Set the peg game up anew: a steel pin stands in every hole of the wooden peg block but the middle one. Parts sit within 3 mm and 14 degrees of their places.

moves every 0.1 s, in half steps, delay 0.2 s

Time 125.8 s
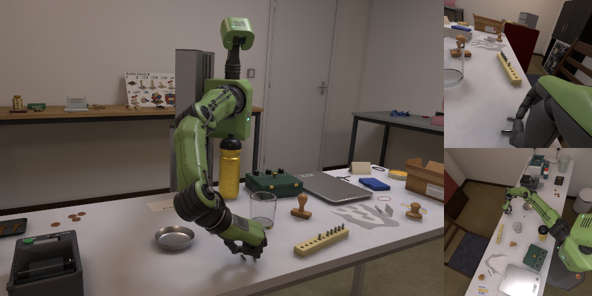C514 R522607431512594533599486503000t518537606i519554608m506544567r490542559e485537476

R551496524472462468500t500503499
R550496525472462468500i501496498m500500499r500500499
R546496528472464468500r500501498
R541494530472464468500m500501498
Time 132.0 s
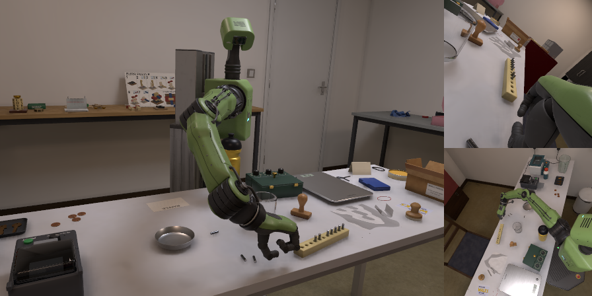C514 R540607428522598504592478533004t518533606i518561608m506544574r490540566e489534475

R458502493528534532500
R456504494525534530500
R459504495522530526500
R467502498516524520500
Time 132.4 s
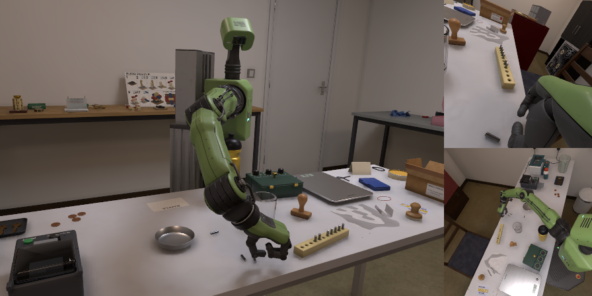C514 R532608427502597522600496505004t518533606i518561608m506544574r490540566e492532474

R479502500510514515500
hold
hold
hold
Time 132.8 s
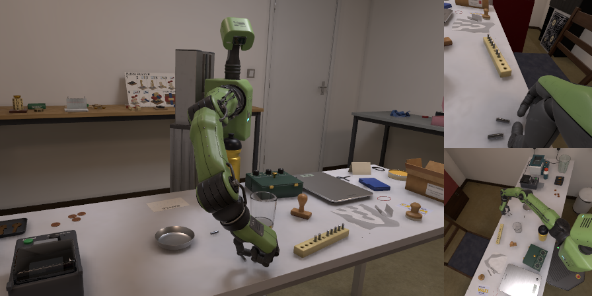C514 R524608427493593535599512488004t518533606i518561608m506544574r490540566e493532474

R502504508500496500500
R506510517502492501500
R506516517501490503500
R506518515498490503500
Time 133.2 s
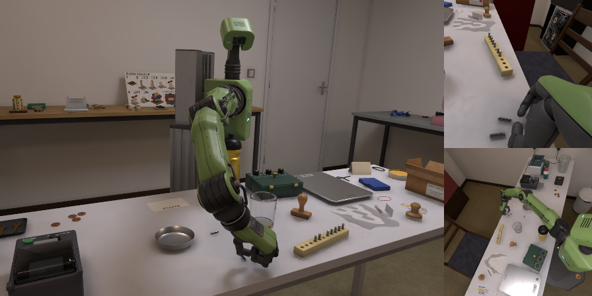C514 R524609428491593536599513490004t518533606i518561608m506544574r490540566e494532474

R504518509496492503500
R503516504496496503500
R501512503
R500508500497500501500
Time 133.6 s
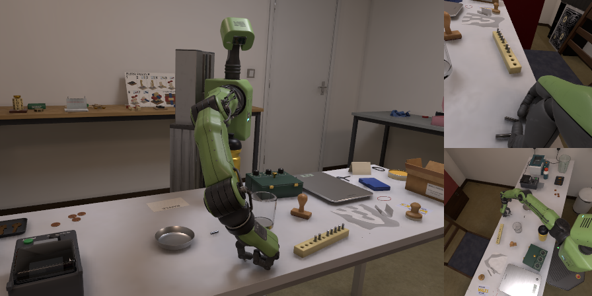C514 R525613430487593534599515496004t518533606i518561608m506544574r490540566e495532474

R500506500
hold
Ri500501501
hold
